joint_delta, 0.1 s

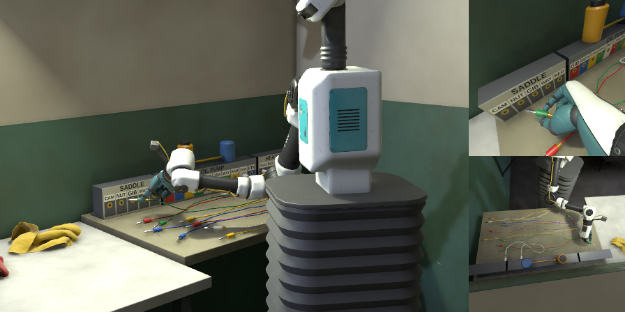R joints 6 27 98 -18 -76 126, 488 -495 889, 69 -9 -72, -23 -97 -10, 2, tips 15 36 124, 16 60 125, 6 45 65, -10 42 58, -22 41 52. Torso joints 359. Base. Camera 459 1586 1442, -13 -97 -20, -99 13 -1

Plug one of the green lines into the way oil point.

R518483493470432555498t501509498i502491498m500500499r500500499l500500499 B500500500
